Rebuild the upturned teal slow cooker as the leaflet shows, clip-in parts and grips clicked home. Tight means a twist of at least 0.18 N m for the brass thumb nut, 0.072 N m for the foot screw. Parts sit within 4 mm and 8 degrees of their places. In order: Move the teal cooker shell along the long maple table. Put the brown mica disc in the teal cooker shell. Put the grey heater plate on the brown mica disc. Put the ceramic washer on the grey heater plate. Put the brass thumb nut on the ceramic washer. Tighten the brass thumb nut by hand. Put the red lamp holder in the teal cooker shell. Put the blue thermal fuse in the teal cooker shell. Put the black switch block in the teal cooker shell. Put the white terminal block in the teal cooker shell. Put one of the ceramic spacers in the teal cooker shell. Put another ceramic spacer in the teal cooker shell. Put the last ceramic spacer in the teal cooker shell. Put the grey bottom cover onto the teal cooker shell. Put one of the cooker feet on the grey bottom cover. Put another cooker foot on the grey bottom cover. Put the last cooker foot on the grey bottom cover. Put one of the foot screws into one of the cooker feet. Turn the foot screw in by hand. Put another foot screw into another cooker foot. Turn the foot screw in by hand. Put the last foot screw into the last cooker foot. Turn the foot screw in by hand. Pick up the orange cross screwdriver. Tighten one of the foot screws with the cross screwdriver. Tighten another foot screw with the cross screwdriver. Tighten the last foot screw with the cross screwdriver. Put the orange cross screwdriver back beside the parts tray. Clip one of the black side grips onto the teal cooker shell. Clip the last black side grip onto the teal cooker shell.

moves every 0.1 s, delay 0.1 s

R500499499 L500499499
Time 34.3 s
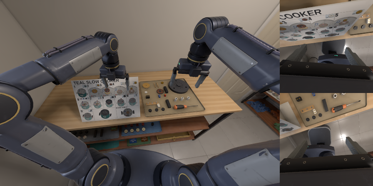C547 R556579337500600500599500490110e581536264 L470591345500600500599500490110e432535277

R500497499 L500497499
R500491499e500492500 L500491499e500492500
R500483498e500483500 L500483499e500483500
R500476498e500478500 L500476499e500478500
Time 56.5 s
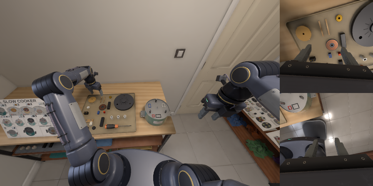C547 R576595302500600500599500490048e583539224 L407650386500600500596500474085e421561315

L451512513500503501500
L461518511501503500500
L474524507501502500500
L487522503
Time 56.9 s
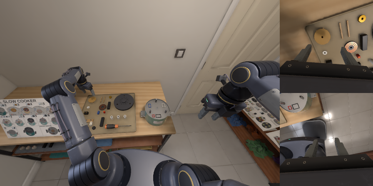C547 R576595302500600500599500490048e583539224 L387656392501600500595499469085e414575321

L495516501
L500507500
L501502499
hold
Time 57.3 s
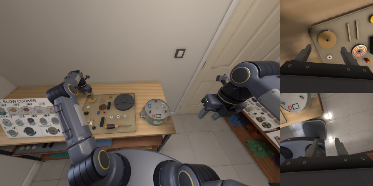C547 R576595302500600500599500490048e583539224 L384664393500600500595500468085e412581324

hold
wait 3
L502498499
hold
hold
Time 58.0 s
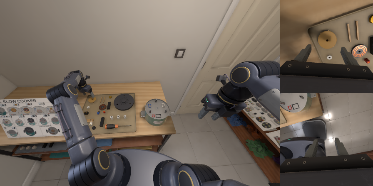C547 R576595302500600500599500490048e583539224 L384664393500600500595500469085e412581324

hold
L501504499
L502509500
L503517501
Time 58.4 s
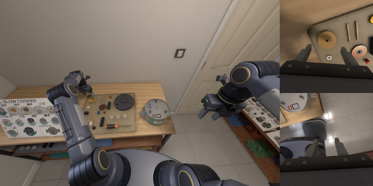C547 R576595302500600500599500490048e583539224 L384666393500600500595500468085e412582324

L503522502
L503519501
L502513500
L501505499
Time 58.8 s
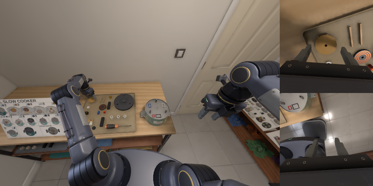C547 R576595302500600500599500490048e583539224 L385673394500600500595500468085e412585326

L501501499
hold
hold
L500502499
L499506499
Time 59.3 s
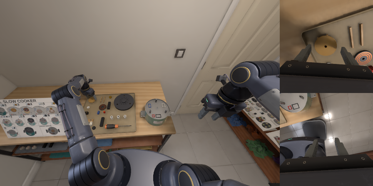C547 R576595302500600500599500490048e583539224 L385674394500600500595500469085e412586326

L499509499
L499509499
L500506499
L500503499
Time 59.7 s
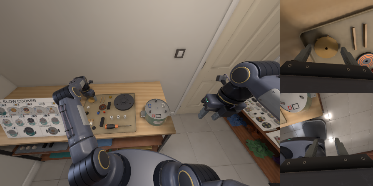C547 R576595302500600500599500490048e583539224 L385679394500600500595500469085e412589327

hold
hold
L501499499500500500472
hold
hold
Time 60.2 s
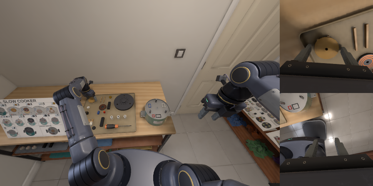C547 R576595302500600500599500490048e583539224 L385679394500600500595500469085e412589327

hold
hold
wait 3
L501493499
L502485498
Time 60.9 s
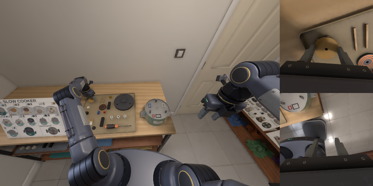C547 R576595302500600500599500490048e583539224 L385679394500600500595500469065e412589327

L505472497500501500500
L511462496
L523460493500502500500
L535463490500503500500
